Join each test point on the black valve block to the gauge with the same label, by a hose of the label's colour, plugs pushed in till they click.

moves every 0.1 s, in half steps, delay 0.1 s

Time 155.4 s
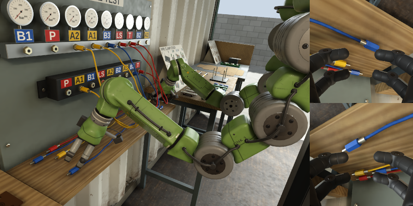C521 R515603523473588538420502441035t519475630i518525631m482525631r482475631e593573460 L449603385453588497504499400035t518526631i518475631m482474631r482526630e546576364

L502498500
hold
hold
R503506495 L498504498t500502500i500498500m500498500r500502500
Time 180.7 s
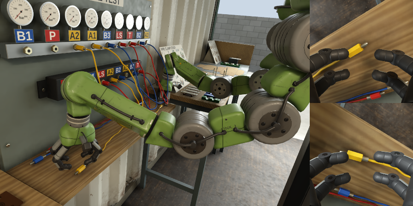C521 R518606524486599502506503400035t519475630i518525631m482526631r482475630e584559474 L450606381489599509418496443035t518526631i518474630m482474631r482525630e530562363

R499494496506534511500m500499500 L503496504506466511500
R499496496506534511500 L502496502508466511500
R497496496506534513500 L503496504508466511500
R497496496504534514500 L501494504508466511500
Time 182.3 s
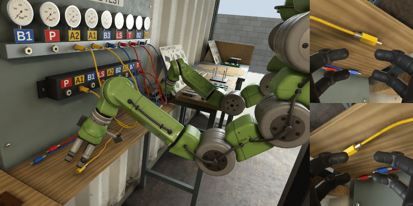C521 R515603523473588539418501443035t519475630i518526631m482525631r482474630e594572460 L449603385453588496506499400035t518526631i518474630m482474631r482525630e547574364

hold
hold
hold
R500506502t500501500i500498499m500498499r500502500 L506504501500494500500t500503500i500497500m500497500r500504500
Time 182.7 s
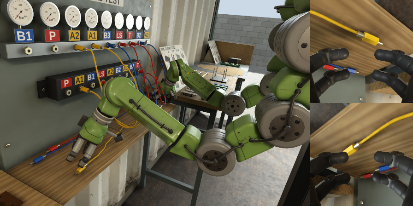C521 R515602523474587541415500447035t519475630i518526631m482525631r482474630e594573459 L449603385452587494511499401035t518526631i518474630m482474631r482525630e547574365

R501512504t500504499i500494498m500494498r500506498 L510512503500488502500
R499520506t500501499i500498499m500498499r500502499 L511520507500486502500r500503500
R499524506t500500501i500501501m500501501r500499501 L509524507502486500500
R501528504498500500500i500502501r500498501 L509528505502490500500
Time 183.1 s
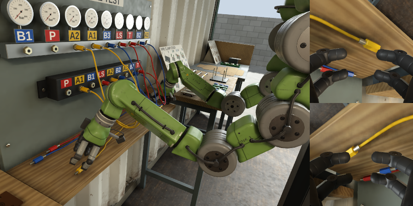C521 R514606524474587541416500446029t519477630i518522630m482522630r482478629e594573459 L450606386452587490519500402041t518528631i518472631m482471631r482529631e548575365

R502528502t500499501m500502501 L506526501500494500500
R502520500 L504520499
R502514498 L502512500
L502506500
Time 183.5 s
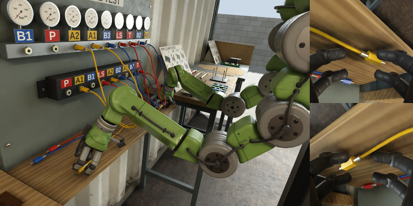C521 R514611525474588541415500447032t519476631i518524630m482524631r482476630e594574459 L451611386453587489523500403041t518528631i518471631m482471631r482529631e550576365

R502504498
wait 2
Rt500506500i500495500m500495500r500505500 Lt500493500i500505501m500505500r500495500
hold
Rm500495499r500505500 Lm500505499r500495500
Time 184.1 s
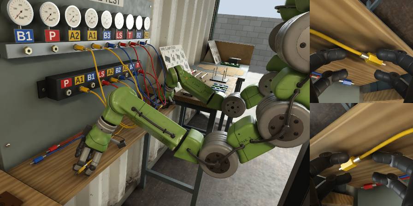C521 R514611525474588541416499446030t519477630i518523630m482523631r482477630e594574459 L451611386453587489523500403039t518527630i518472630m482472631r482528631e550576365

Ri500496501m500495500r500505500 Li500505500m500505500r500495500
Rt500501501i500496501m500495500r500505500 Li500505500m500505500r500495500
Rt500502501i500496501m500495500r500505500 Lt500499500i500505500m500505500r500495500
Rt500503501i500496501m500495500r500505500 Lt500498500i500505500m500505500r500495500
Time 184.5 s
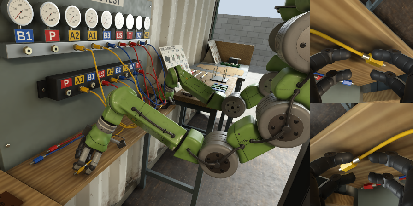C521 R514611525474588540416499446020t519482630i518517630m482517631r482483630e594574459 L451611386453587489523500403027t518521630i518478630m482479631r482521631e550576365

R502504500t500503500i500495500m500495500r500505500 Lt500497500i500504500m500505500r500495500
Rt500503500i500495500m500495500r500505500 Lt500497500i500504500m500505500r500495500
Rt500504500i500495500m500495500r500505500 Lt500497500i500504500m500505500r500495500
Ri500496501m500495500r500505500 Lt500497501i500504501m500505500r500495500
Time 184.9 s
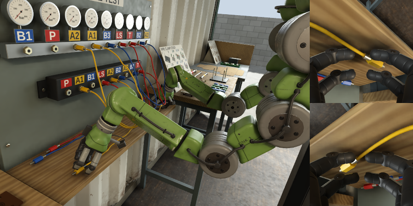C521 R514611525474588540416499446011t519485630i518513630m482511631r482489630e594574459 L451611386453587489523500403019t518519630i518483630m482484631r482516631e550576365

Rt500501501i500496501m500495500r500505500 Lt500496501i500504501m500505500r500495500
Rt500498501i500495500m500495500r500505500 Lt500496500i500504500m500505500r500495500
Ri500495500m500495500r500505500 Lt500496500i500505500m500505500r500495500
Ri500495500m500494499r500506499 Lt500501500i500505500m500505500r500495500
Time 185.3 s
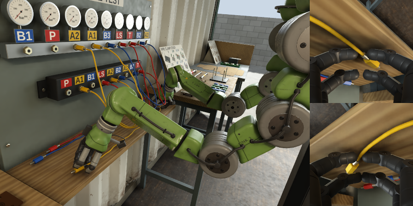C521 R514611525474588540416499447005t519487630i518509631m482507631r482494631e594574459 L451611386453587489523500403011t518514631i518487631m482490631r482510631e550576365

Ri500495500m500494498 Li500505500m500505500r500495500
Ri500495500m500494498r500506498 Li500505500m500505500r500495500
Rt500501500i500499499m500496497r500504497 Li500505500m500506499r500494499
Rt500507497i500492495m500489492r500511492 Li500505500m500506499r500494499
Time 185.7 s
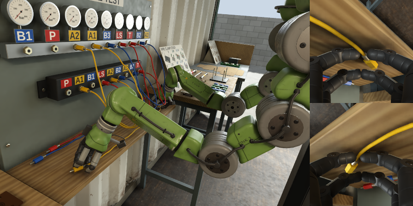C521 R514611525474588540415499447004t519486630i518506631m482506633r482494633e594574459 L451611386453587489523500403008t518515630i518491631m482494632r482506632e550576365

Rt500512494i500485489m500481486r500518486 Li500506500m500506498
Rt500514492i500480486m500477482r500523482 Li500503500
Lt500493497i500508495m500511492r500489492
Ri500482488r500522484 Lt500487494i500515490m500519486r500482486
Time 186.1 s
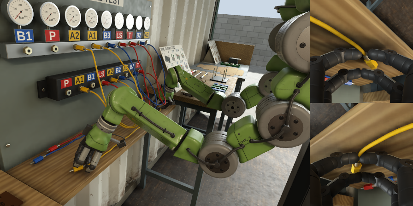C521 R514611525474588540415499447000t519491628i518505629m482505631r482495631e594574459 L451611387453587489523500403006t518516631i518493631m482494634r482506634e550576365

Rt500510494 Lt500484491i500520485m500524481r500477481
R504496499 L502496498i500519487r500477482
R505488495 L506488497t500488493
R507478493i500482488 L508478499r500477483
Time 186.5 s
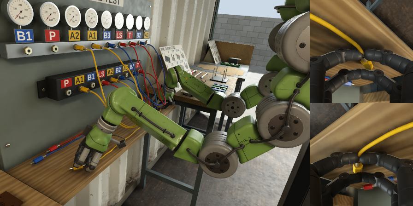C521 R514611524474588540415499447000t519491628i518504629m482505631r482495631e594574459 L451611386453588489523500403000t518510629i518495630m482495632r482505632e550576365

R507472493 L510470499
R505476495t500511494 L508474499
R504486497t500508496i500487492m500482488r500518488 Lt500491495i500515491m500519488r500481488
Rt500504498i500492496m500487493r500513493 Lt500495497i500510495m500514492r500486492
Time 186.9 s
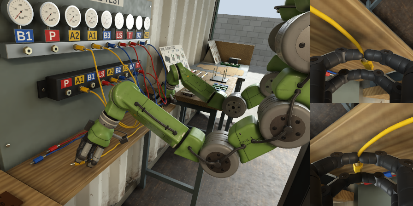C521 R515607523474588541415499447000t519491629i518504629m482505631r482495631e595574459 L453607386453587489523500403000t518510630i518495630m482495632r482505632e550576365

hold
hold
Ri500491495
hold
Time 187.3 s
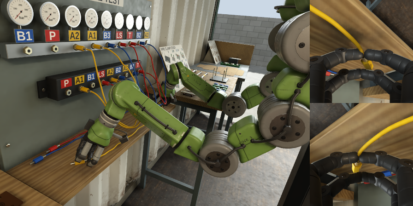C521 R515606523474588540415499447000t519490630i518504630m482505632r482495632e595574459 L453607387453587489523500403000t518511630i518495631m482495633r482505632e550576365

R507498495500498500500 L510496497500502502500
R528496482502496500500 L531496490500506502500
R552494467502492502500 L554494481500510502500
R574492454504490501500m500486491 L575492472501514504500
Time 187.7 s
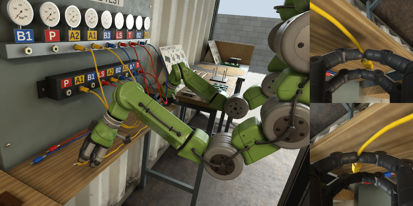C521 R519606521473587541417500445000t519490630i518504630m482505632r482495632e597574457 L456606385452587490520500402000t518511630i518495631m482495633r482505632e553576364

R586488448505488503500t499507496i500489493m500484489r500516490 L588490468499516504500t500493496i500511493m500516490r500484490
R587486446505488503500t499508496i500487492m500482488r500518489 L592486467499518504500t500492495i500513491m500518488r500483488
R582476448504488501500t500509494i500485490m500480486r500519486 L587476472501518504500t500490494i500515490m500520486r500481487
R570456452502488502500t500511493i500483488m500478484r500521485 L578454477499518504500t500489493i500517488m500521484r500479485
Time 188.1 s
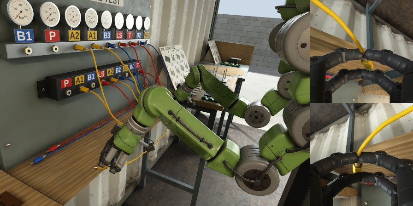C521 R536603510467585541422500438000t518490630i518504630m482505632r482495632e615577446 L475603379448585496508500400000t518511630i518495630m482495633r482505632e571579357

R555432460502488502500t500512493i500482487m500476483r500523483 L563432485499518504500t500488492i500519486m500523482r500477483
R533410473502490502500t500512492m500476482 L540410495500514502500t500487491i500520485m500524481r500476482
R512396486502492502500 L518398502500512502500t500487492m500524482
R498390498504494501500i500481486 L503394510500510502500
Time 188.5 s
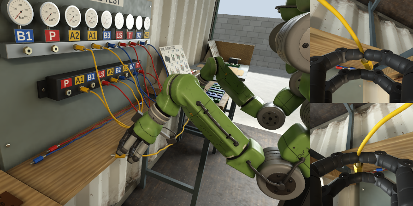C521 R546588503462584540427500432000t518491630i518504630m482505632r482495632e625575440 L486588377445584502497501400000t518510630i518495630m482495632r482505632e582577353

R489390508505494503500 L492396515500508502500
R484390512505496505500 L484398518501506504500
R480392519507496507500t500510494i500484489m500479485r500520486 L483400521501506504500t500490493i500517488m500521485r500479485
R479392523507496507500t500506497i500490494m500485491r500515491 L483404526501506504500t500494496i500511493m500516490r500485491
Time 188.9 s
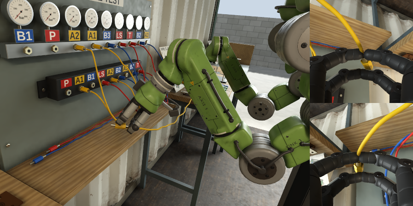C521 R544565504458581541429500429000t518491630i518504630m482505632r482495632e616569446 L484566380443582506491501400000t518510630i518495631m482495632r482505632e571571356

R479398525507494507500t500505497i500491495m500486492r500513492 L487410540501508506500t500494497i500510494m500514491r500486492
R477408525507492507500 L501424564503510506500
R479422527507490507500r500514492 L515438583505510503500
R481436527505490505500 L525456595506512501500m500515491
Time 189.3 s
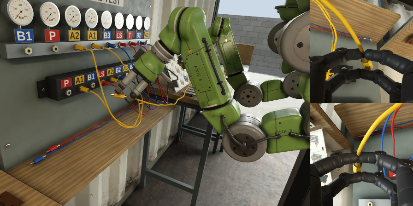C521 R538544510453577543433500426000t518490630i518504630m482505633r482495632e606559454 L482549391441580510485501401000t518511630i518495631m482495633r482505632e561560362

R483448524503490504500 L532468601506512501500
R485458524503490504500e483468524 L534476602506512501500t500493496i500511493m500516490r500484490
R485466522503488504500 L536482602506512499500t500492495i500512492m500517489r500483489
R487470520503488504500 L538488600506512499500t500493496i500511493m500516490r500484490
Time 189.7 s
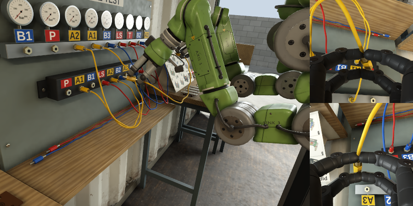C521 R534534516448575541439500421000t518490630i518504630m482505633r482495632e600551460 L488542413442580517477505403000t518511630i518495631m482495633r482505633e559554369

R487474520503490504500 L540492600508512499500t500492495i500513491m500518488r500482488
R487474520502490502500 L540492602508512499500t500490494i500515490m500520486r500480487
R486476518500490502500 L538494602506512499500t500489493i500517488m500522484r500479485
R487476520500490502500 L536494602506512499500t500488492i500519486m500524482r500477483
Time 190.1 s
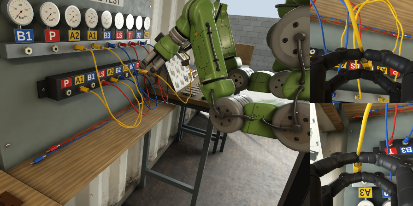C521 R531529520444574537445500416000t518490630i518504630m482505633r482495632e597547466 L496541435444579525470508405000t518510630i518495631m482495633r482505632e558552379

R485476520502488502500 L536496602508512499500t500487491i500520485m500525481r500476482
R483476521502488502500 L532498603508512499500
R479478521500490500500 L526500601506512499500t501489493i500517487m500523483r500478484
R475480524500492498500 L517504597506510497500t501492495i500514491m500519487r500481488
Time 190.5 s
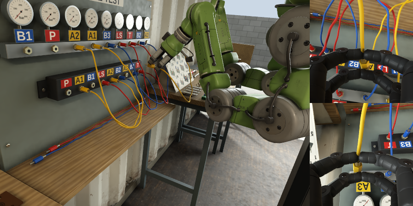C521 R527524525440573533452500412000t518490630i518504630m482505633r482495632e594543472 L503540457447579532462512408000t518510630i518496630m482495633r482505632e558551391

R469484524500492498500 L504510586506510497500t500494497i500510494m500515491r500485491
R461490523497494494500 L477522572503508495500t500497498i500506496m500511493r500489494
R453496523497496492500 L455536557501506496500i500505497m500511494r500490495
R448502521497498490500t500507496i500489493m500483489r500516490 L441544540501506496500t500497498r500490494
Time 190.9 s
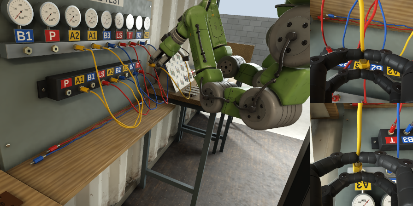C521 R519522531441576528457500410000t518490630i518504630m482505633r482495632e588537478 L502544476451580536458514411000t518510630i518496631m482494633r482505633e555549403

R448504519497496490500t500509495i500487491m500481487r500518488 L439546528502510498500
R454506514497494490500t500510494i500485490m500480486r500520486 L444546522502514498500
R461506511497494492500t500511493i500483488m500478484r500522484 L452546519502518500500
R469506508497494494500t500512492i500481486m500476482r500524482 L462542515502518502500
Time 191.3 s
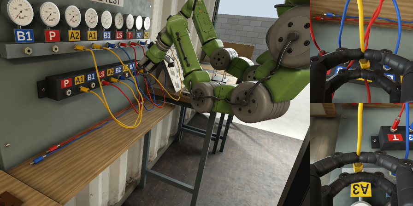C521 R508524535447581523460500408000t518491630i518504630m482505633r482495632e580530483 L491554483456581539451515414000t518510630i518496631m482494633r482505633e549551405

R476506505497494496500t500511493i500483488m500478484r500522484 L471534512502516502500
R488502500t500509494i500486490m500481486r500519487 L482518504
Rt500505497i500491495m500486492r500514492 L494506497
R501496496
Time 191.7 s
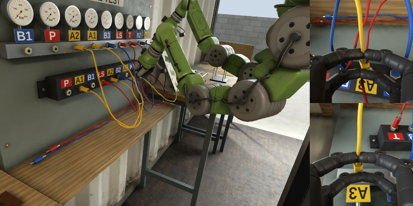C521 R504525536448583520463500407000t518490630i518503630m482505633r482495632e577527485 L486560486459580544443515419000t518510630i518496631m482494633r482505633e545553404

Rm500486491
Ri500491494
L500500498500502500500
L497500496
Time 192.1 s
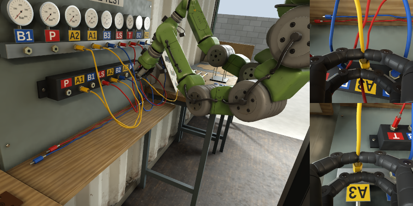C521 R504525536448583520463500407000t518490630i518503630m482505633r482495633e576527485 L486560486459580544443516419000t518510630i518496631m482494633r482505633e545553404

R501498496
hold
hold
hold
